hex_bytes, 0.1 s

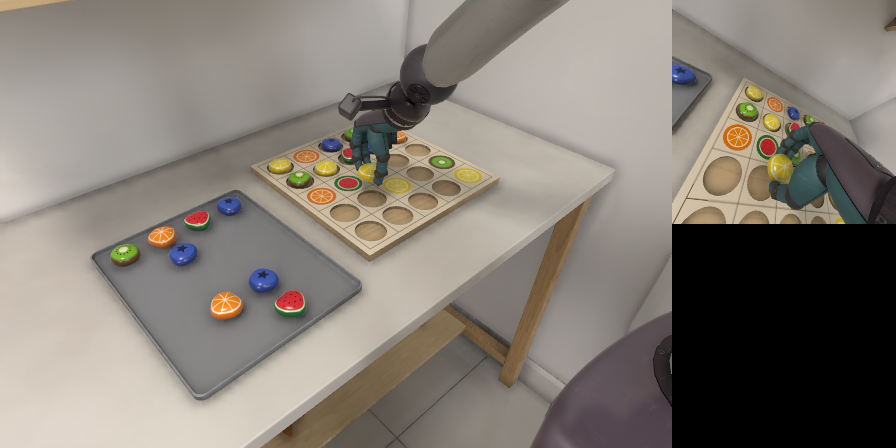R 59 442 702, -1 100 0, -41 0 91, 36, tips 14 20 124, 24 71 125, 6 71 125, -10 43 56, -22 42 51. Camera 1256, 0 62 78, 100 0 0

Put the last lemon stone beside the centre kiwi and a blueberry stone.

74A8B28047FE7FF902C788017E880B80080080080080E801800800800800800800
